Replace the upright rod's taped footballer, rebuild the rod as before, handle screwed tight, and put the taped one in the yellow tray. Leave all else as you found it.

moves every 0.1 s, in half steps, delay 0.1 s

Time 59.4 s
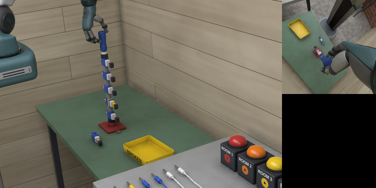C521 R450617728551580532432560458041t515518624i521574626m503574625e407507663

R496500512500614500500t500497500i500504500
R498500512500614500500
R502500510500616500500t500501500
R506500510500616500500
R508500508500614500500
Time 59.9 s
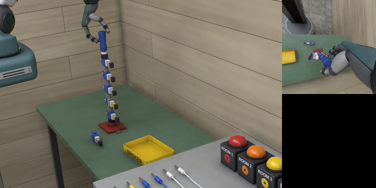C521 R450617729552580469431560540050t515514624i521580626m503579625e410513669

R508500508500616500500
R510500506502616500500
R512500502502616500500
R512500500500614500500
R512500498500614500500
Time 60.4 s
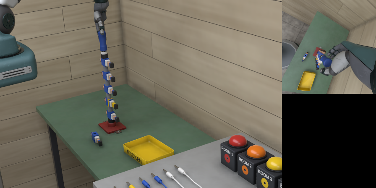C521 R451617729496580440505560580050t515514624i521580626m503579625e415517669

R510500496500616500500
R508498494500616500500
R508498492500614500500
R506500490500614500500
R504500488500616500500
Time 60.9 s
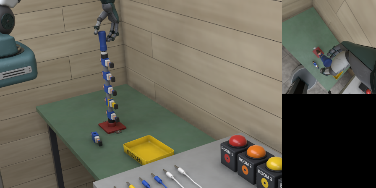C521 R451616729448580470569561539050t515514624i521580626m503579625e417514666

R502500488500616500500
R498500488500614500500
R496500490500614500500
R494500492500616500500
R492500492500616500500
